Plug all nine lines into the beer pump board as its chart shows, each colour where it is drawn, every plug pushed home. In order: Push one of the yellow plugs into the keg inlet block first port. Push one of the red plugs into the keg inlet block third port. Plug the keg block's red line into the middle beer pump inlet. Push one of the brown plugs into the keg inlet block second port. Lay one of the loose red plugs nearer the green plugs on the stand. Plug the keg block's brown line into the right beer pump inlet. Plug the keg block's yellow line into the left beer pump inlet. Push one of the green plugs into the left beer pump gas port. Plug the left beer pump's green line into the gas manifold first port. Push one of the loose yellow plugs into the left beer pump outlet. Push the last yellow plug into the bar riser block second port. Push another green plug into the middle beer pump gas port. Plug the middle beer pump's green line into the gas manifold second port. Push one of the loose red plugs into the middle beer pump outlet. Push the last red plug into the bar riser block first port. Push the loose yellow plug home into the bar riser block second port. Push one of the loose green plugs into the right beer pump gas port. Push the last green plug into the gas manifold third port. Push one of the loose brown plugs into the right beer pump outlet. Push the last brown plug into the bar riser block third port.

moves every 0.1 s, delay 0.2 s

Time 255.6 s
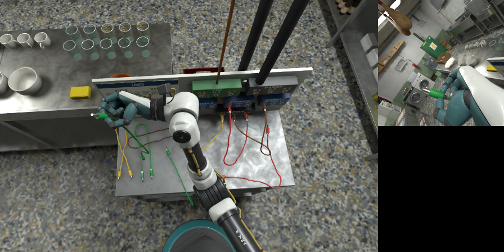C569 R440641306419507442443510581004t517533606i518558608m506546563r490544556l478542550e516698265

hold
hold
hold
hold
hold
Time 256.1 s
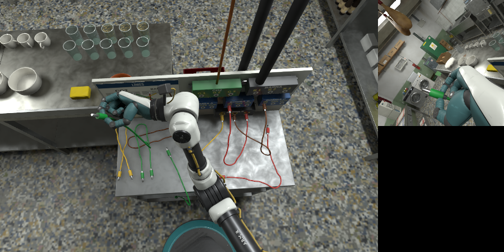C569 R440641306419507442443510581004t517533606i518558608m506546563r490544556l478542550e516698265

hold
hold
hold
hold
hold
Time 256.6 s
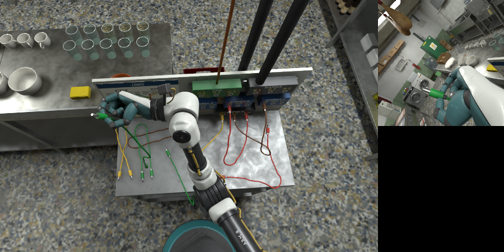C569 R440641306419507442443510581004t517533606i518558608m506546563r490544556l478542550e516698265

hold
hold
hold
hold
hold
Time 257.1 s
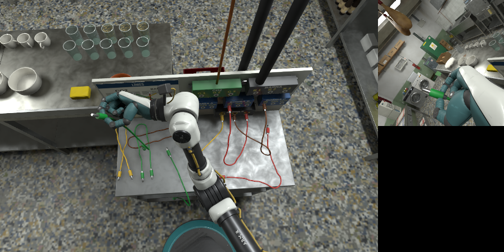C569 R440641306419507442443510581004t517533606i518558608m506546563r490544556l478542550e516698265

Rt502511494
hold
hold
hold
hold
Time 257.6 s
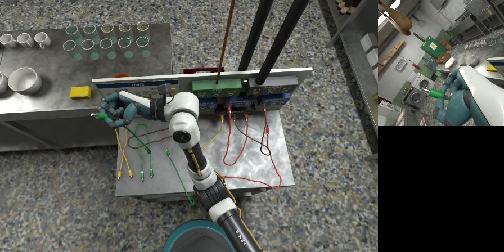C569 R440641306419507442443510581003t518534606i518558608m506546563r490544556l478542550e516698265

hold
hold
hold
hold
hold
